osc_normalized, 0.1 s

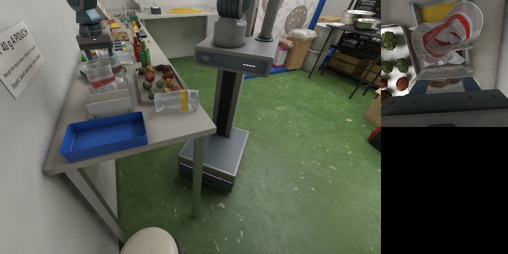R 460 -395 956, -1 0 -100, 66 -75 0, 63. Base. Camera 938 211 1236, -68 -31 -66, -42 91 0

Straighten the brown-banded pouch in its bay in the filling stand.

[-0.001, -0.001, -0.013, 0.009, -0.009, 0.084, -0.20, 0.000, 0.000, 0.000]
